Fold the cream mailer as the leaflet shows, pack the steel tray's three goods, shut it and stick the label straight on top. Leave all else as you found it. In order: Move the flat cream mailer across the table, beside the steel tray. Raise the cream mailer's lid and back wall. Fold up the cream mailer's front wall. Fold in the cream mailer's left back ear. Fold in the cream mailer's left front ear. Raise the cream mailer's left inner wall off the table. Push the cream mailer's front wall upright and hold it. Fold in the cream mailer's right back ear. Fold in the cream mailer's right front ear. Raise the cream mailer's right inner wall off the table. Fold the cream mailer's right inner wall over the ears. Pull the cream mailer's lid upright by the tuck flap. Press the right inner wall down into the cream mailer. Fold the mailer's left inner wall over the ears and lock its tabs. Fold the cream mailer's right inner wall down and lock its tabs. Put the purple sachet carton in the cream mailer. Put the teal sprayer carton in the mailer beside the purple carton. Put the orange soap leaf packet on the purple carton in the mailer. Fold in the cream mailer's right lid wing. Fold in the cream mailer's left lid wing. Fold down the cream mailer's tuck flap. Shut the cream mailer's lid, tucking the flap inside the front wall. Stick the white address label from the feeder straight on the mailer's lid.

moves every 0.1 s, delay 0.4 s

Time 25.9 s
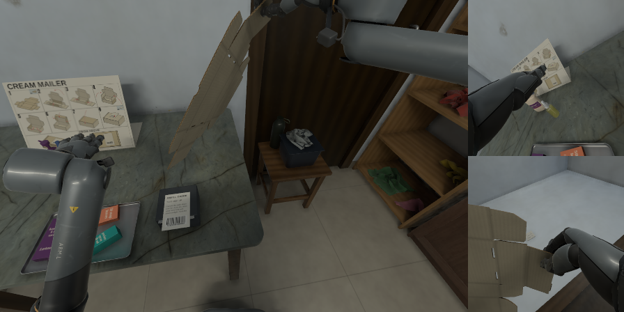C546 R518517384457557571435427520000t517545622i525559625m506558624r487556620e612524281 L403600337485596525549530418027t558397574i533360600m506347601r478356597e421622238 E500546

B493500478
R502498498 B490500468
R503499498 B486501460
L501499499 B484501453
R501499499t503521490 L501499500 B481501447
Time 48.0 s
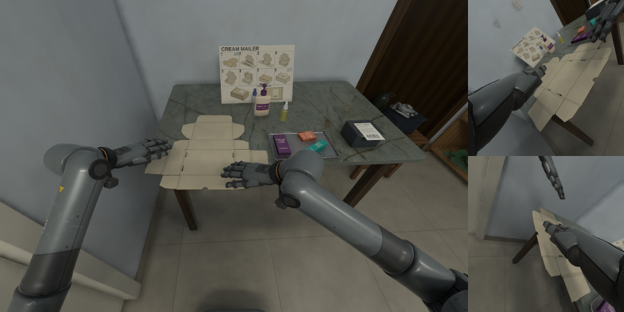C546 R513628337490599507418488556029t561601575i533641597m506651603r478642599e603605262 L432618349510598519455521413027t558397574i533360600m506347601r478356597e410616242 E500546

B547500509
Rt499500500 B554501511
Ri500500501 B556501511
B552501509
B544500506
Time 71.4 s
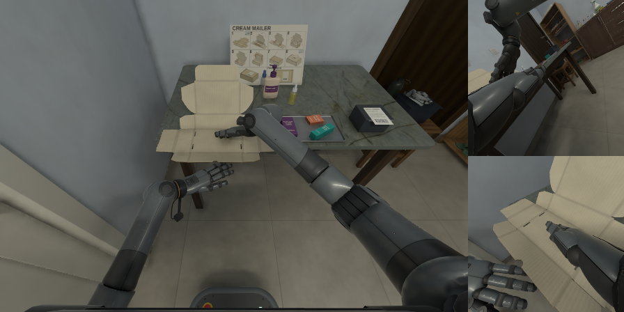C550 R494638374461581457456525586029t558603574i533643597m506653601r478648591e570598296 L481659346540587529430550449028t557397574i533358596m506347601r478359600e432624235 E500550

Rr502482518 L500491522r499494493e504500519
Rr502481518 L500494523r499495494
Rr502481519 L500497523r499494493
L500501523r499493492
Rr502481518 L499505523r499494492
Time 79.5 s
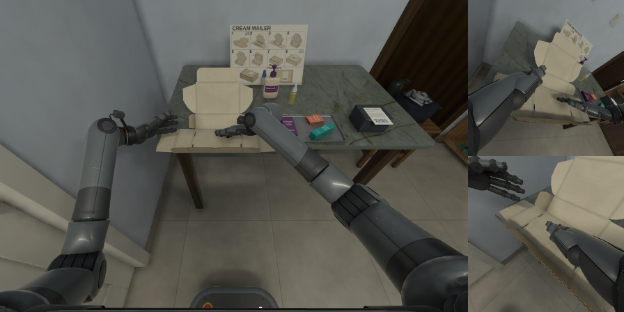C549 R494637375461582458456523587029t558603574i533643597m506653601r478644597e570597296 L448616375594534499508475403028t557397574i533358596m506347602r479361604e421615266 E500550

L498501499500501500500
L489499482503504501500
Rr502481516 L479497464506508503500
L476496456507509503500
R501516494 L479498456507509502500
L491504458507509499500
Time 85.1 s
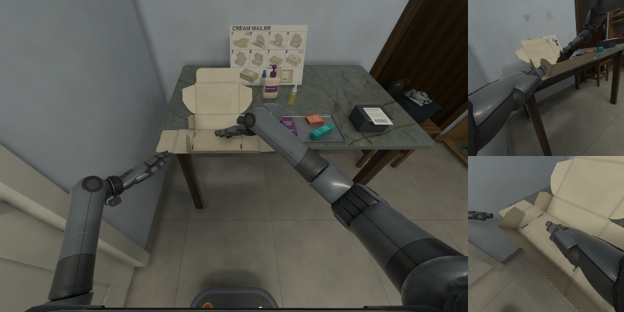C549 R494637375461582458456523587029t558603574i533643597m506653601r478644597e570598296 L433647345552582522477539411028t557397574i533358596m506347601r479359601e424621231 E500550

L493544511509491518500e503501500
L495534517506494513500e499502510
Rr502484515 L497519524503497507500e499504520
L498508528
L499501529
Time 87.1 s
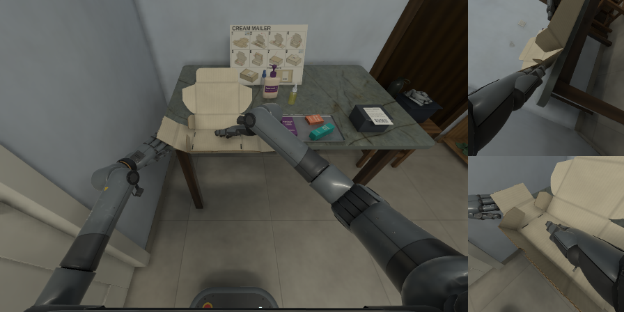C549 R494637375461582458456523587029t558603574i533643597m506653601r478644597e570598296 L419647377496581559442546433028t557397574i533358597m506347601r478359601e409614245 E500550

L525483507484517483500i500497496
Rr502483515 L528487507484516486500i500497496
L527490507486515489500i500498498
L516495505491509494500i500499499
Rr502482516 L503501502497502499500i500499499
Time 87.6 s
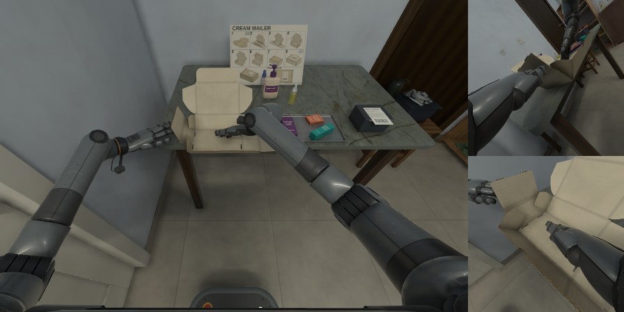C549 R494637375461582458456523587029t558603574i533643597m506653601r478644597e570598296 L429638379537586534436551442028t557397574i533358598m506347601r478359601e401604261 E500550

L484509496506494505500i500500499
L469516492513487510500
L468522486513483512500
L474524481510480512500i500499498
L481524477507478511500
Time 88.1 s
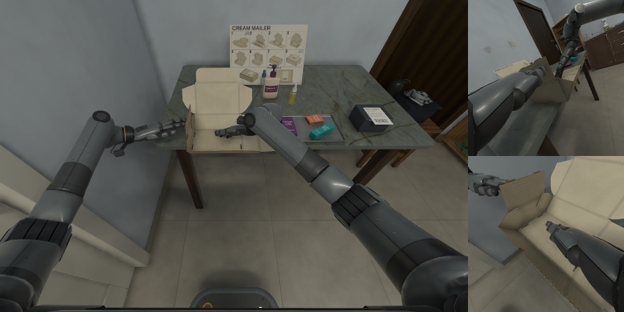C550 R494637375461582458456523587029t558603574i533643597m506653601r478644597e570598296 L437634380552584515434550445029t557397574i533356595m506347601r478359601e405599277 E500550

L486522473505478509500
Rr502483516 L492511466501484503500
L497501460497489498500
L499495458496492496500e499496453
Rr502483515 L501493459495493495500e501494455
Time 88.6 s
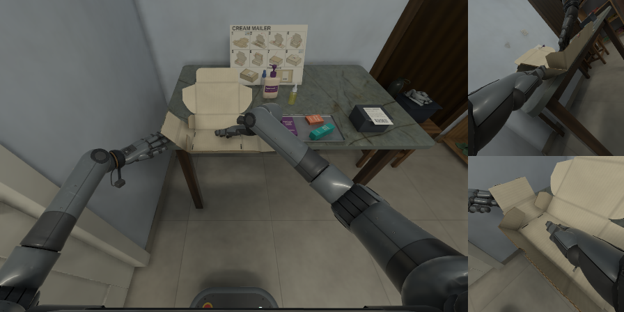C549 R494637375461582458456523587029t558603574i533643597m506653601r478644597e570598296 L422645370522587544445548432028t557397574i533359599m506347601r478359601e400607249 E500550

Rr502484515 L504488465495493496500e507496462
L507480474495494497500e511499471
Rr502484514 L512469486495496499500e509502485
L516461496496498501500e505505500
Rr502484514 L516458501496498501500e501505508
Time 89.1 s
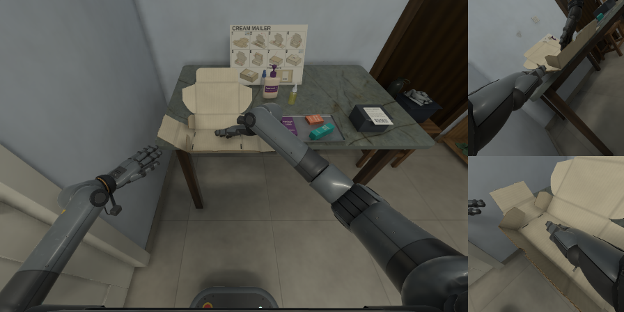C549 R494637375461582458456524587029t558603574i533643597m506653601r478644597e570598296 L421643347517589543462546420028t557397574i533359599m506347601r478359601e401607222 E500550

Rr502483515 L515460502496498501500e499503512
L510475502497499501500
hold
hold
hold
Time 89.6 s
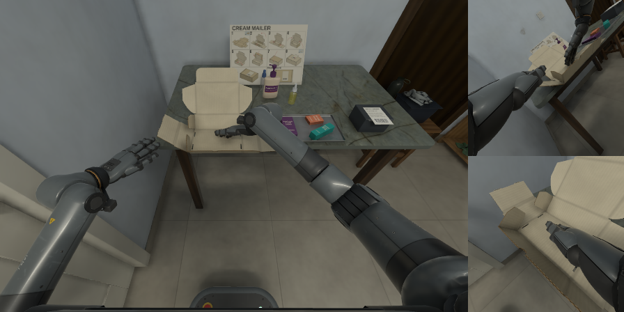C549 R494637375461582458456523587029t558603574i533643597m506653601r478644597e570598296 L428623341514591538468541415028t557397574i533359599m506347601r478359601e404608216 E500550

hold
L500501502
L508499508498498500500
L523496520495495501500
L533493528494492502500
L536491530494491502500
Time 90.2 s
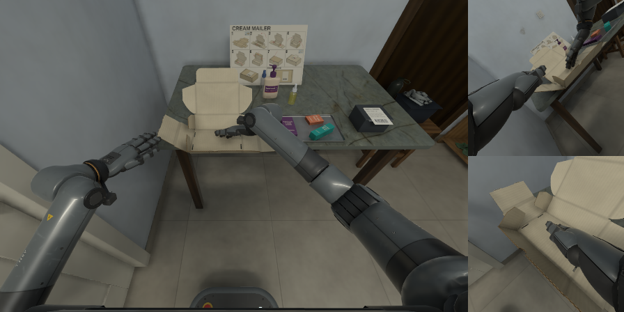C549 R494637375461582458456523587029t558603574i533643597m506653601r478644597e570598296 L430619341514592537468539414028t557397574i533359599m506347601r478358601e404609218 E500550

Rr502483514 L537491530493491502500
L536492530493492501500
L536492531494492501500
Rr502482515 L536492531494491502500
Rr502483515 L536492531493491502500
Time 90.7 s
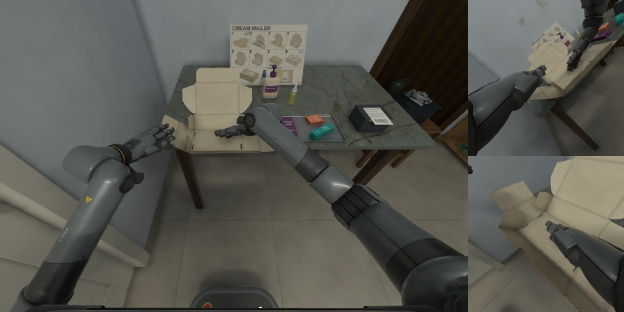C549 R494637375461582458456523587029t558603574i533643597m506653601r478644597e570598296 L442616350509595530477531408028t557397574i533359599m506347601r478358601e409615236 E500550

L536492531493492502500
L528494524495494501500
L513498512
Rr502482516 L502500504500499500500
hold
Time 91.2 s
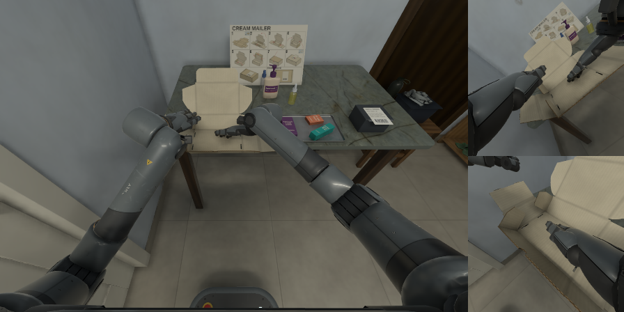C549 R494637375461582458456523587029t558603574i533643597m506653601r478644597e570598296 L461611366502598518492518402028t557397574i533359599m506347601r478358601e421615266 E500550

Lr500500499
hold
Lr500500499
L500503504r499496494
hold
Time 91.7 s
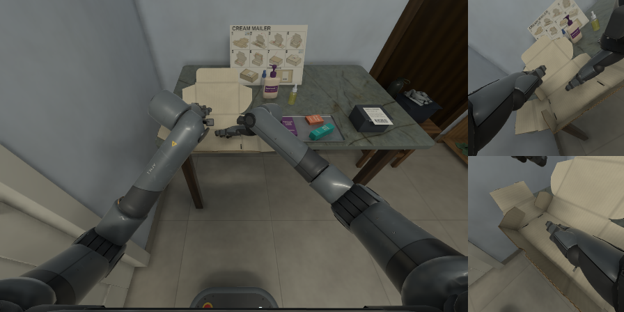C549 R494637375461582458456523587029t558603574i533643597m506653601r478644597e570598296 L469609372500599514498514401028t557397574i533359598m506347601r478358600e428612276 E500550

Li500498497
Li500498498
L499502502i500497497
Lt501500500i500499499r500496495
Lt511507504i499506506m500503503
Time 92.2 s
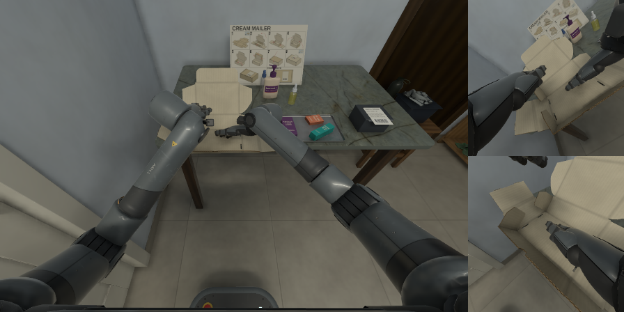C549 R494637375461582458456523587029t558603574i533643597m506653601r478644597e570598296 L469609372500599514498514401028t557397574i533359598m506347601r479360602e428612276 E500550

Lt523532520i498515514m500513511r500502502
Lt513562538i497523519m500528518r502515512
Lt480585545i497529519m500530516r502523517
Lt440585530m500526511r503525514
Lt445558511i499513506m500519506
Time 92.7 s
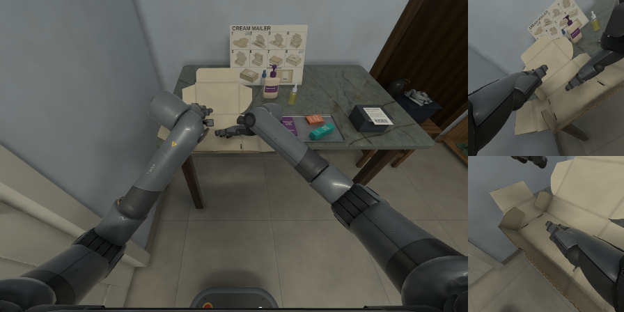C549 R494637375461582458456523587029t558603574i533643597m506653601r478644597e570598296 L469609372500599514498514401031t569406579i532364604m506351606r478359601e428612276 E500550

Rr502483516 Lt471526500m500512503r501508501
Lt488511497
Lr500503500
Rr502484515 Lm500501500
Rr502482516
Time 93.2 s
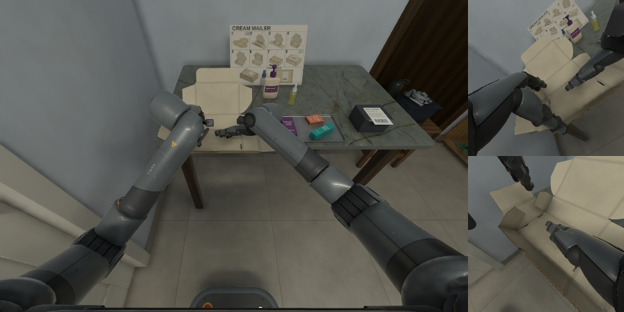C549 R494637375461582458456523587029t558603574i533643597m506653601r478644597e570598296 L469609372500599514498514401096t524506624i529393623m506389624r482389621e428612276 E500550

L501504503
L507516509496498502500
L513530515491497504500
L514535516490496505500
L511535513492497504500
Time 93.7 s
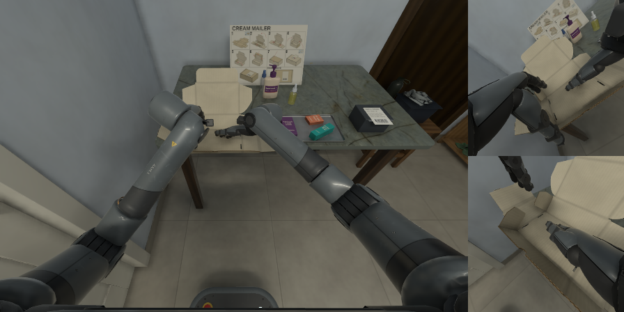C549 R494637375461582458456523587029t558603574i533643597m506653601r478644597e570598296 L469610372500599514498514401096t518512622i529394623m506393624r482393621e428612276 E500550

Rr502482515 L505536508496498502500
L502536504
Rr502483514 L500533503500500500500
L500530505
L500520511
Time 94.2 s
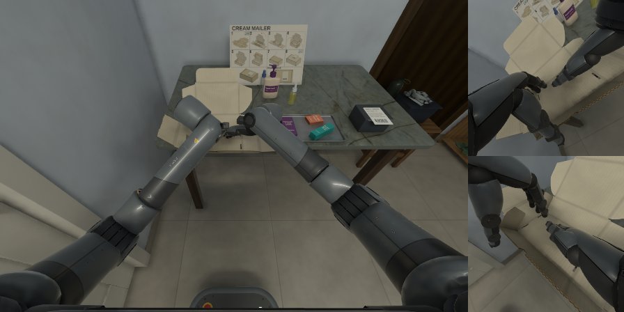C549 R494637375461582458456523587029t558603574i533643597m506653601r478644598e570598296 L474625377493600500503500400096t518512622i529394623m506393624r482393621e434610281 E500550

L499511515
Rr502483515 L499509513
L500512509t499499500
L500514505
L499518503
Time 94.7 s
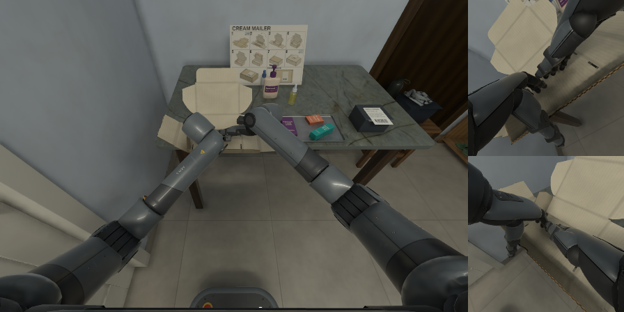C549 R494637375461582458456523587029t558603574i533643597m506653601r478644597e570598296 L475639380493600500503500400096t517514622i529394623m506393624r482393621e435612279 E500550

Lt501497501
L499511501t501497501
hold
Lm500499501
hold
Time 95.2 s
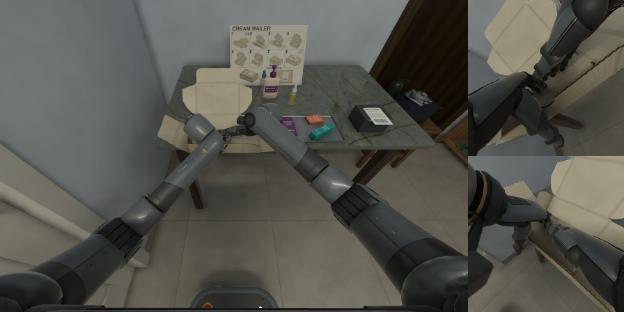C549 R494637375461582458456524587029t558603574i533643597m506653601r478645596e569598297 L475642383493600501503501400096t516514621i529394623m506394624r482393621e436611281 E500550

hold
Rr502482516 Lt501500500m500499501
hold
Rr502481517 L499512501
L499514501m500498501
L499515501t500499499
L499516501
Lt500498500m500498502
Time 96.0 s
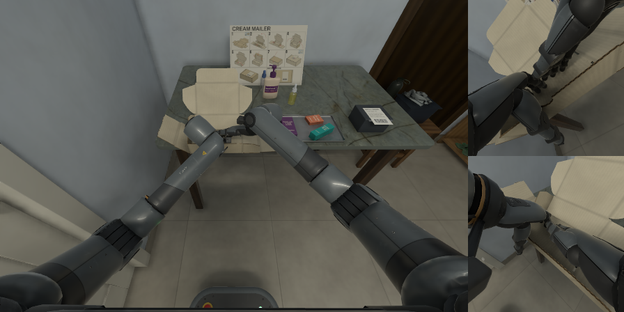C549 R494637375461582458456524587029t558603574i533643597m506653601r478645596e569597297 L475642383493600503503503400096t517512622i529394623m506394624r482393621e436611280 E500550

Rr503480518 L498516502t500497501
L498516502m500498502
Rr503479518 Lt500497501m500497501
hold
Rr503478519
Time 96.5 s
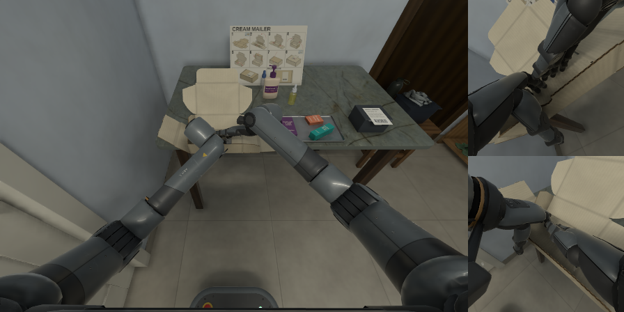C549 R494637375461582457456524587029t558603574i533643597m506653601r478645596e569597297 L475642384493600505503505400096t518510622i529394623m506394625r482393621e436612280 E500550

Lm500496501
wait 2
Rr503478519
Lm500495500
hold
Rr503477519
Rr503477519 Lm500495500
Rr503477519
Rr503477519 Lm500495500
Rr503477519
Rr503477519
Lm500494500
Rr503476519
Rr503476519
Rr503476519 Lm500494501
hold
R505511496r503477518
R513500496r503477518
R520490498r503479516
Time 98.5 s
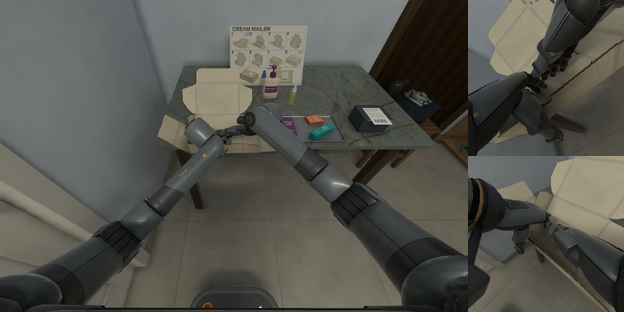C549 R494637375461582458456524587029t558603574i533643597m506653601r478644597e569597297 L475642384493600505503505400096t518507623i529394623m506393624r482393621e435612280 E500550

R523483501r502484511 Lm500493500
R523478502496501500500r501497502 Lt499501500
R525477501500501501500r499514490 Lt499502500m500497500
R530482497505503504500r498519487 L498515500t499504500m500501501
R535490494513506507500r498515489 Lm500504502
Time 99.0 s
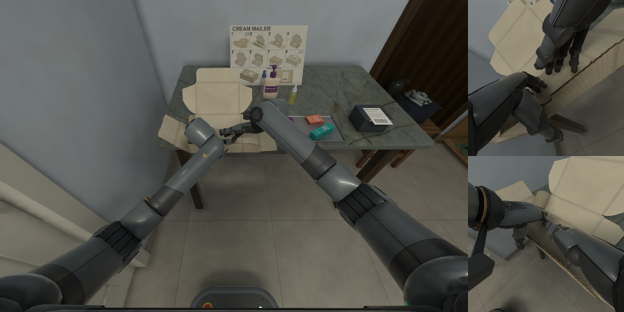C549 R500632373462580453456529585029t558603574i533643597m506653601r480623614e573597297 L475642383493600505503506400096t518507623i529394623m506391625r482393621e435612279 E500550

R536498493518508509500r499509491 Lt500503499i500502501m500506502
R532503498519509511500r499505494 Lm500507502
R525504507512511512500r500504495 Lt500501499i500503501m500509503
R517501519498513515500 Lm500510503
R510500529489514519500 Lt501499500m500512503
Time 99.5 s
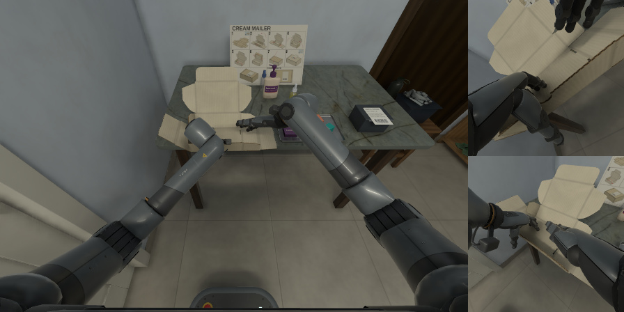C549 R516622371453582467461514591029t558603574i533643596m506653601r479639603e586599288 L475643383493600505503505400096t517512622i529392623m506385623r482393621e436612279 E500550

R505501535485515520500 Lm500513503
R503503538485515519500 Lt501498500i500502501m500514503
R503502540486515519500 Lt500497500m500515503
R502504538487514517500 Lt500497500i500502500m500516503
R500509535489511513500 Li500502500m500517503
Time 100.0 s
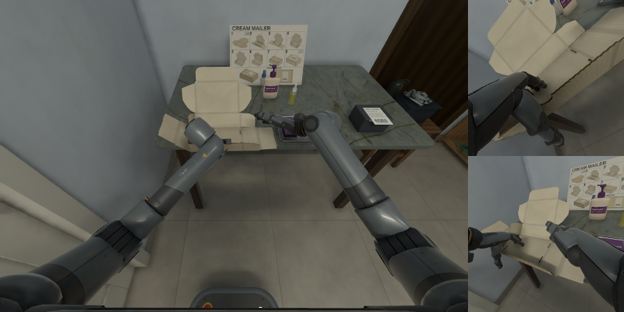C550 R526621382423562485485506599029t558603574i533643596m506653601r478644597e588606278 L475643384493600505503506400096t517512621i529394623m506387623r482393621e436612279 E500550

R497517530493508508500 Lt500499501m500518504
R493524525497504504500 Li500503501m500518504
R490526519 Li499505502m500519504
R489519513 Li499507502m500520503
R489511507 Lm500521504
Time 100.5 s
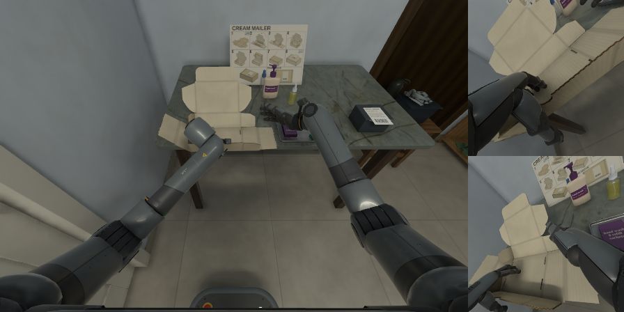C550 R526622399407536492501525597029t558603574i533643596m506653601r478644597e579603287 L475643384493600505503506400096t518509621i529395623m506388623r482393621e436612279 E500550

R491505501 Lt499499500i499506502m500521504
R493502492 Li499508502m500522503
R495501484 Li499508502
R498499479 Li499507502m500523503
R497497477r500499501
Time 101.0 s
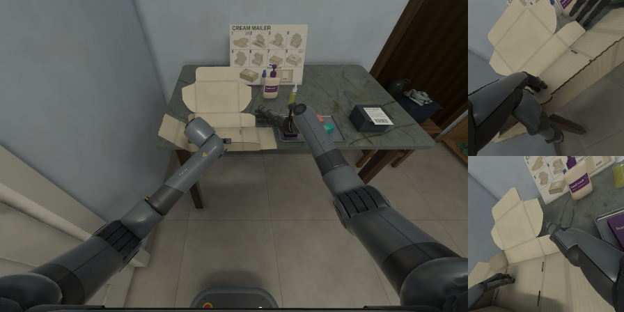C550 R520631405406534494503526597029t558603574i533643596m506653601r478645596e570598295 L475642384493600506503506400096t518509622i529397624m506389624r482393621e436611279 E500550

R496494477r500500501 Li499508502m500523503
R493493477 Li499506501m500521502
R489493478m500498502e509511480 Lt501500500i500504501
R484493482 Li500503501m500516502
R480494486 Li500502500m500515502
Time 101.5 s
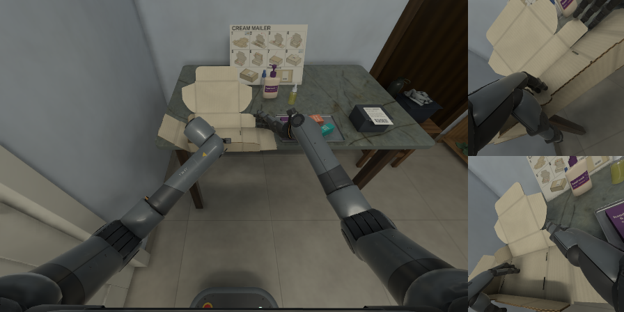C550 R519629395406535494503526597029t558603574i533643596m506654600r478644597e574606286 L475642384493600506503506400095t517508622i528400625m506394625r482393621e435611279 E500550

R477496491m500498502 L498517496m500514502
R474498496 Li500501500m500513502
R473502501500500500500 Li500504501m500512502
R473505506m500497503 Lm500512502
R474508511m500497503 Lm500511502
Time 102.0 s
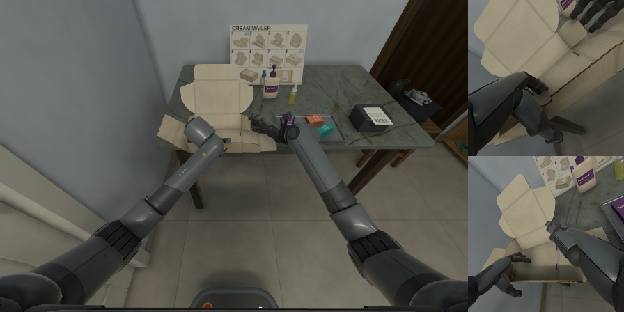C549 R511625385406535494503526596029t558603574i533643597m506653601r478644597e577612276 L475642384493600506503506400092t517508622i528402626m506397625r482393621e435611279 E500550

R477511516i500501499m500497504 Lm500511502
R480512518m500499502 Lm500510502
R486510516m500500501 Lm500509502
R493506510 Li500503501m500508502
R503499500i500499500m500500499
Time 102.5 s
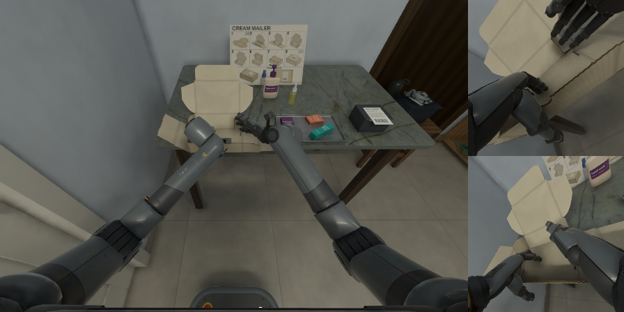C549 R496626387406535494503526597028t558603574i533643596m506651603r478644597e569612280 L475642384493600506503506400093t518508622i528402625m506396625r482393621e435612279 E500550

R515491489m500500499 Lm500507502
R525489487m500501499 Li500501500m500507502
R532493493m500502499 Lm500506502
R535497495m500501499 Li500500499m500506502
R533495491 Li500501500m500506502
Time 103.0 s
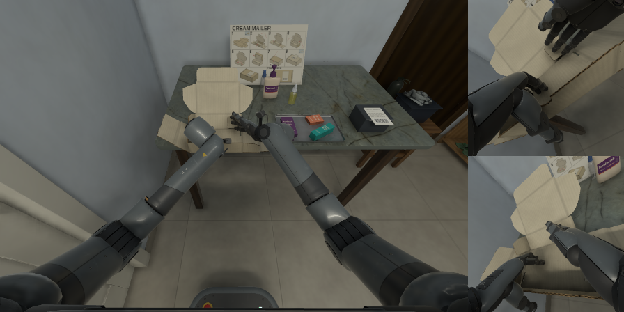C549 R495626388407535494503526597027t558603574i533642597m506651603r478644597e568611281 L475642384493600506503506400093t518508622i528402626m506396625r482393621e436612279 E500550

R529492484m500502498 Li500503501m500505502
R526489478m500503497 Li500504501
R520491480 Lm500504502
R510496491m500502497
R502501500m500501499 Li499505501m500504502
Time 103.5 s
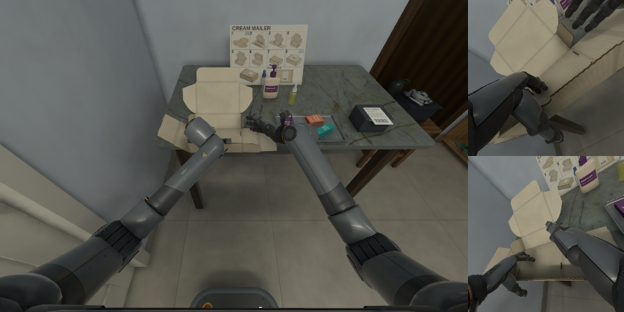C549 R511622383406535494504526597027t558603574i533642596m506651605r478644597e577613275 L475642384493600506503506400094t518508622i528400625m506395625r482393621e435612279 E500550

Rm500499500 Lm500503502
Li499506502
Rm500499501
Lm500502502
R499503504 Li500503500
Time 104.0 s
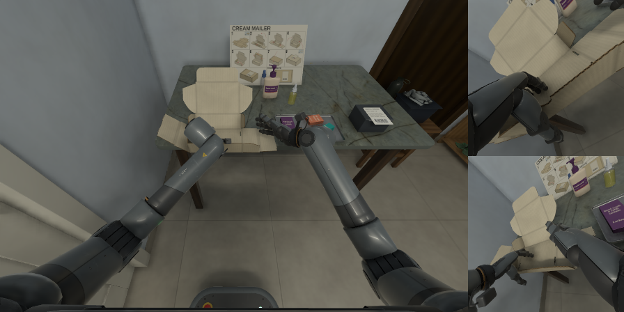C549 R518618376406535494503526597029t558603574i533642596m506654601r478644597e583614268 L475642384493600506503506400094t518509622i528401625m506395625r482393621e436612279 E500550

R499504505 Li500502500
Lm500501501
Li500504501
hold
Lm500501501
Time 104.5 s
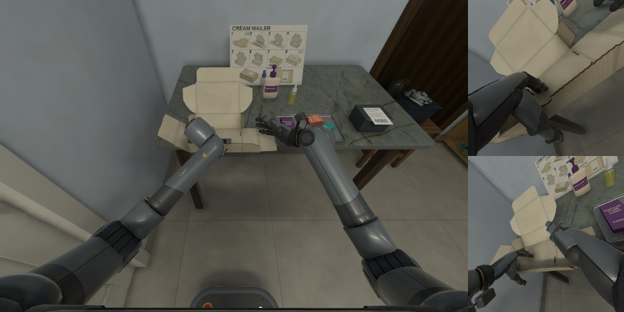C549 R518619376406535494503526597028t558603574i533642596m506653601r478644597e583614268 L475642384493600506503506400094t518508622i528401625m506395625r482393621e435612279 E500550

Lm500500501
hold
hold
hold
Lm500499501
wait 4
Lm500498501
hold
Li499505501
R501502500500499500500
R510498484503496499500
R519493466507493498500 Li499506501
R520493458508492497500 Lm500497501
R516496458508491498500 Li499507502m500497501
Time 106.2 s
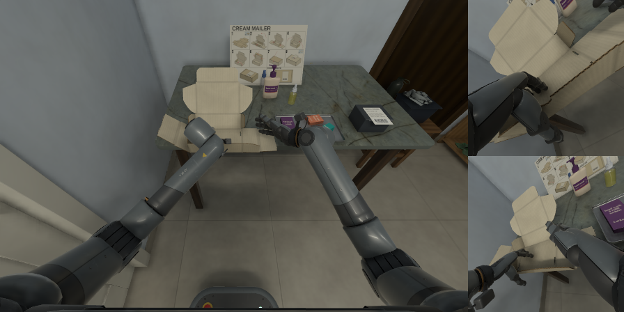C549 R519619376406535493503525597028t558603574i533642596m506653601r478644597e583614268 L475642384493600506503506400095t518508622i528400625m506394625r482393621e435612279 E500550

R505503460507491501500 Lm500497501
R494510461507492505500
R488516466506493506500 Li499505501
R487520474505494506500 Li500504500m500496501
R489526488502495504500 Li500503500
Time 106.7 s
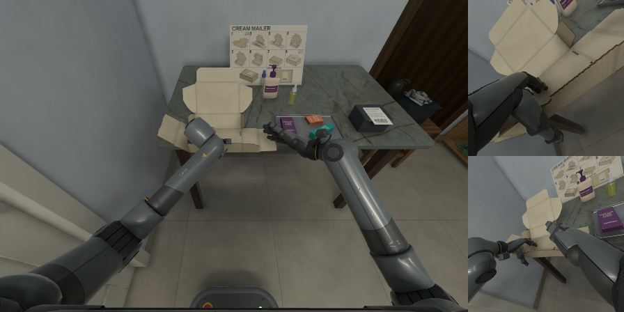C549 R527616353409539487490511599028t558603574i533642596m506653601r478644597e593615249 L475642384493600506503506400095t518508622i528401626m506394625r482393621e435612279 E500550

R493531501500495501500
R496531510500496500500 Li499506502
R499527514499496500500
R504517520499495499500 Li499507502m500496500
R508507526499495499500 Li500504500
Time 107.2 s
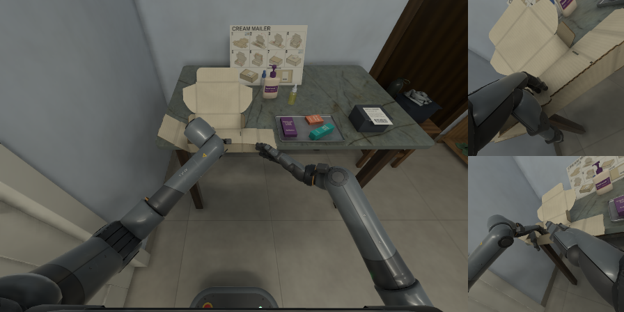C549 R522626341407533481480501598028t558603574i533642596m506653601r478644597e590618238 L475642384493600506503506400095t518508622i528401625m506393625r482393621e435612280 E500550

R508503529499495500500 Li500503500
R506503529500494500500 Li500502500
R501502529500492499500 Li499505501
R497502528499491499500 Lt499503500
R493503524499489499500m500501498 Lt499504500i499506502m500497500
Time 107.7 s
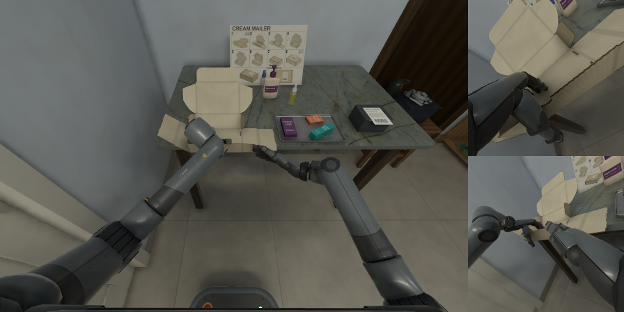C549 R523634350410532472471501596028t558603574i533642596m506653602r478644598e588618250 L475642384493600506503506400095t518508622i528401625m506393625r482393621e435612279 E500550

R490503521500486500500 Li499507502
R488502517500484500500m500501498 Lt500502500i499506502
R489502512499484499500m500501499 Li500504501
R489502506499484499500m500500501 Li500503500
R488502500500485499500i500499501m500500501 Li500501499
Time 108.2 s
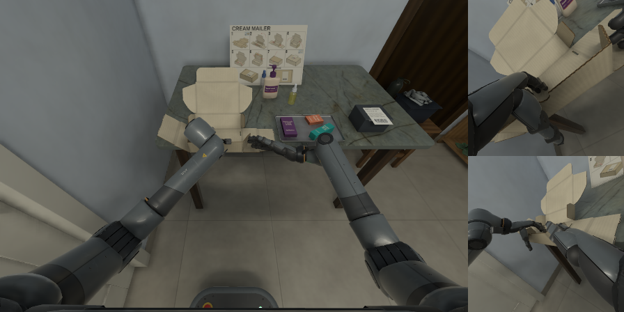C549 R522634363417532454451501587028t558603574i533642596m506652602r478644598e583610276 L475642384493600506503506400096t517512622i528401626m506393625r482393621e435612279 E500550

R487502493500490499500 Li500499499
R487502488500495500500 Li500497499m500497500
R492503491i500499502 Lt500499500i500495498
R498503500i500499502 Li501494498m500497500
R503503511499501499500i500499502r500497503 Lt500498501i501493498m500498500
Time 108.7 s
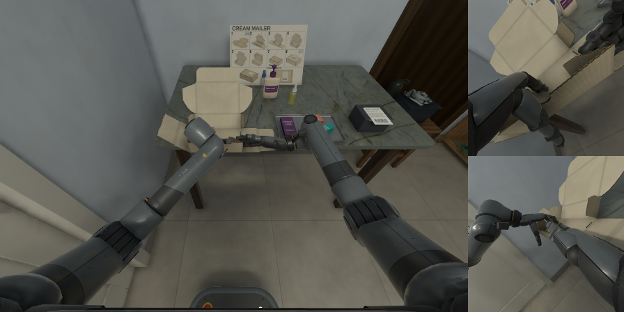C549 R517634363432533435431501572028t558603574i533642596m506653601r478644598e575601291 L475642383494600506503506400096t517514622i528403626m506393625r482393621e435612279 E500550

R508503518499504499500i500498503 Li501493497
R513503515499509500500r500501499 Li501493497m500499500
R515503507499513500500 Lt500499500i501493497m500501501
R514503497500517500500 Li501492497m500502501
R511502490500518500500
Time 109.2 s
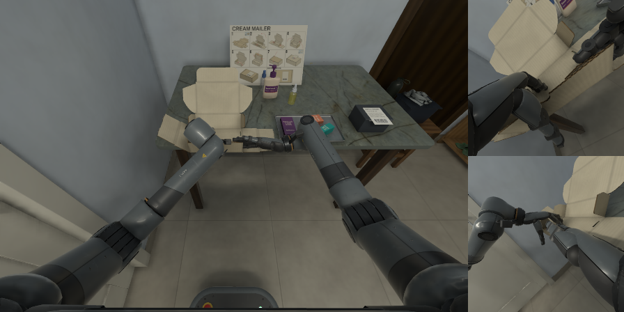C549 R515634363432533434431501572029t558603574i533644595m506653601r478643599e575602291 L475642383494600505503506400096t517513622i529399625m506390624r482393621e435612279 E500550

R506501493499512500500i500500499 Lt500501500i501491497m500503502
Lm500504502
Lt500501500m500505503
Li500502501m500505503
Li500504502m500505503
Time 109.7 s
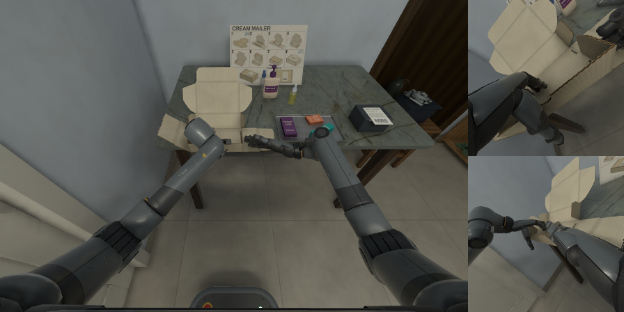C549 R522634362417533456454501589028t558603574i533642597m506653601r478645597e583611274 L475642384493600505503505400096t517512622i529392623m506389623r482393621e435612280 E500550

Lm500505503
R500503501501501499500 Lm500506503
R503508494509505492500
R507512485516508485500 Li500501500m500506503
R509513482519510483500 Lm500506503
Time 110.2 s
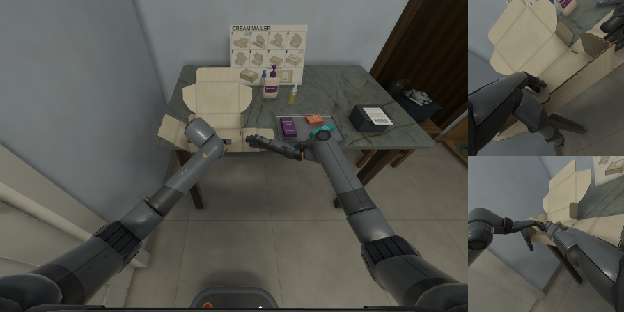C549 R522634362416533456454502589028t558603574i533642596m506653601r478645597e584611274 L475642384493600505503506400096t517513622i529392623m506391624r482393621e435612279 E500550

R509514484520510483500
R509515485520510482500 Lm500507503
R510515487520510482500 Lm500508503
R512516488520510482500
R513517490520510483500
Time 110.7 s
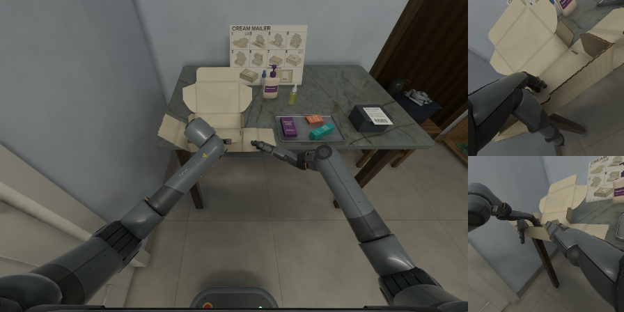C549 R525639356422559478465488593028t558603574i533642596m506653601r478645597e589615260 L475642384493600506503506400096t517513622i529394623m506391624r482393621e435612279 E500550

R514518492520510483500 Lm500508502
R515521494520510482500
R514529500516510481500 Lm500509502
R511536505513510481500
R509543509511510481500
